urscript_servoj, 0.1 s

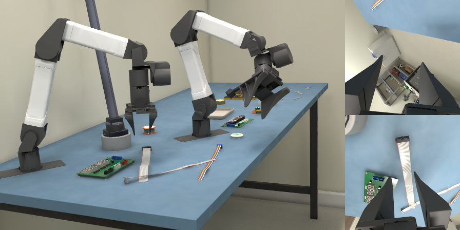R joints 67 17 94 70 93 91, 159 29 880, 4 -4 -100, 40 92 -2, 44. L joints -39 -15 128 48 40 -17, 312 347 923, 65 -46 -60, 1 80 -60, 75. Camera 1485 -531 1225, -87 44 -20, 46 88 -6
servoj([1.1777, 0.2925, 1.6426, 1.2275, 1.6250, 1.5871]) # right
rq_move(104) # right
servoj([-0.6851, -0.2555, 2.2324, 0.8313, 0.6937, -0.2928]) # left
rq_move(0) # left

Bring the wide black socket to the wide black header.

servoj([1.2844, 0.3458, 1.6113, 1.2613, 1.6335, 1.7435]) # right
